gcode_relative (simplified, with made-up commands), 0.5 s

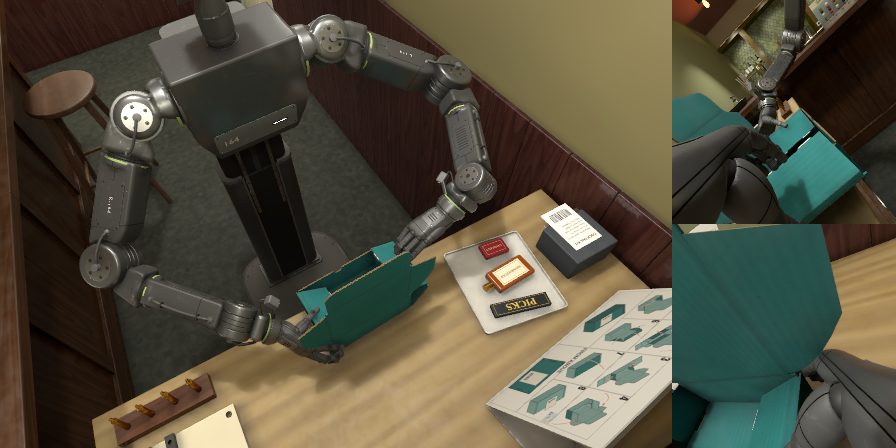R 507 -55 916, -18 87 -46, 94 1 -34, 81, tips 3 -7 103, 19 90 104, 3 101 103, -13 108 94, -29 98 78. L 452 196 963, 1 -32 -95, -3 95 -32, 64, tips 12 -2 105, 17 -78 106, 3 -78 105, -10 -78 102, -23 -77 91. Base. Camera 887 -135 1818, -55 20 -81, 47 88 -10

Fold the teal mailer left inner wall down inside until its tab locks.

T1 G91 G1 X0.0 Y0.0 Z0.0 A0.0 B0.0 C0.0 S77.7
T1 M100 (thumb) -1.5 -0.9 -1.0
T2 G91 G1 X1.3 Y4.7 Z-18.4 A-18.6 B-0.7 C0.6 S62.8
T2 M100 (index) 0.0 0.9 -0.1
